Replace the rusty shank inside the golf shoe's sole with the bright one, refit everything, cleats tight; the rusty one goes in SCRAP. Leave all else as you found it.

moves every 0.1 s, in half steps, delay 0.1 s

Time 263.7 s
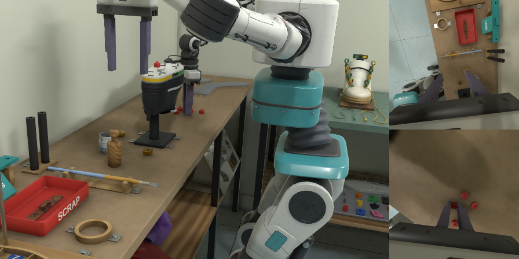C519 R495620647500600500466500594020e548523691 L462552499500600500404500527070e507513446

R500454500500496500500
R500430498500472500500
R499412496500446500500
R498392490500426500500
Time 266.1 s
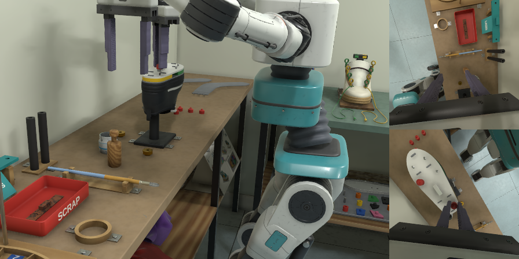C519 R475561566500600500556500417020e511504631 L462552499500600500404500527070e507513446

R498522502
R500514500
R500504500
hold
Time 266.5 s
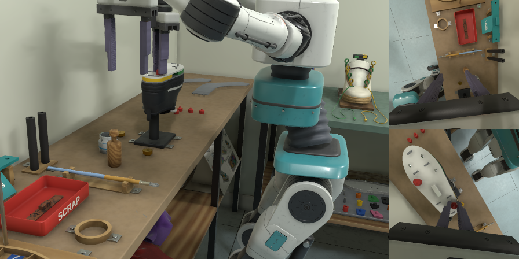C519 R475565567500600500556500417020e510506632 L462552499500600500404500527070e507513446

hold
R500502500500550500500
R500502500500600500500
R498502500500618500500
R498502500500618500500e507478496
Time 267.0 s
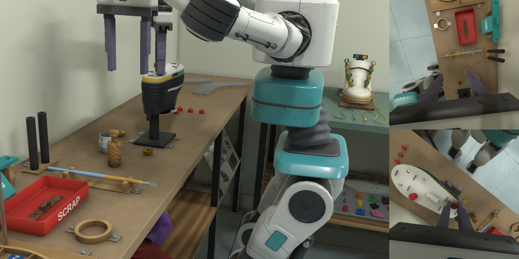C519 R475565567500600500511500401020e511504632 L462552499500600500404500527070e507513446

R498502500500620500500
R498502502500620500500
R498502502502620500500
R498502502500620500500
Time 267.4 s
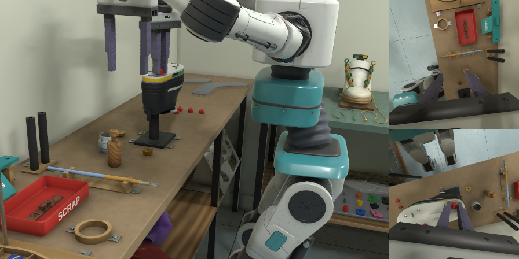C519 R475565566500600500430500429020e512500632 L462552499500600500404500527070e507513446

R498502502500620500500e511474495
R499502504502620500500
R501502504502620500500
R501502504502620500500
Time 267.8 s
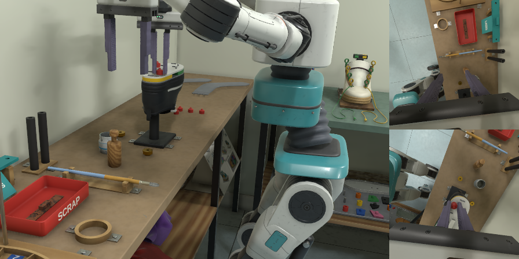C519 R475565566500600499401500511020e514495630 L462552499500600500404500527070e507513446

R501502504502618500500
R501502504502618500500e515470486
R501502504502620500500
R503502503502620500500
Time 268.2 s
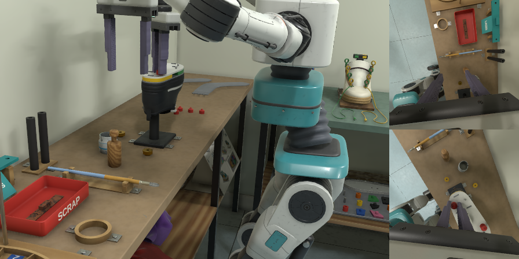C519 R475565566499600500446500584020e517490628 L462552499500600500404500527070e507513446

R503502503500620498500
R502502502500620498500
R502502502500620500500e521470477
R502502502500618500500
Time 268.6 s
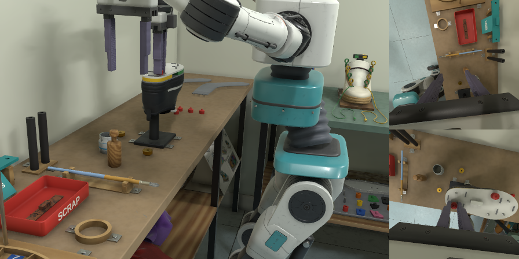C519 R475565566500600500533501594020e520485625 L462552499500600500404500527070e507513446

R502502502502618500500
R502502502502620500500
R500502500500620500500e514484478
R500502500500610500510
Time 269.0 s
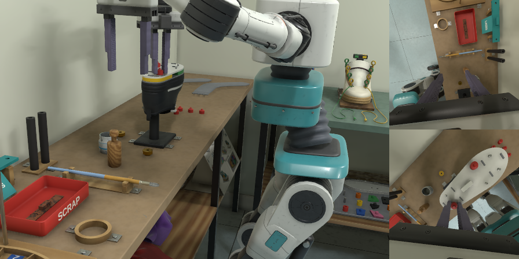C519 R475565567500600500595500533020e525479620 L462552499500600500404500527070e507513446

R500502500500568500500
R500500500500526500500
hold
R500500500500490500500
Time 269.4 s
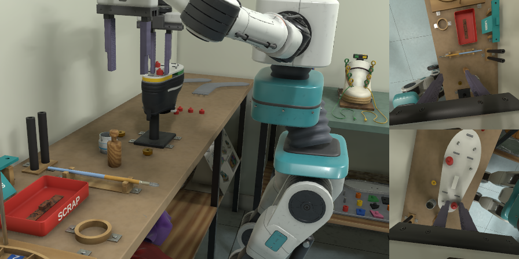C519 R475565567500600500600500491030e527477617 L462552499500600500404500527070e507513446

R500500500500448500500
R500500500500406500500
R498500500500386500500
R500500500500380500500
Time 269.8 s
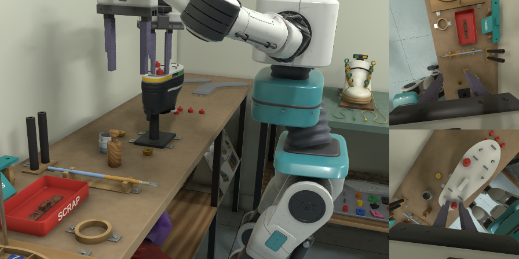C519 R475565567500600500593500538030e525479620 L462552499500600500404500527070e507513446

R500500500500380500500
R500500500500380500500
R500500500500382500500
R500500500500382500500
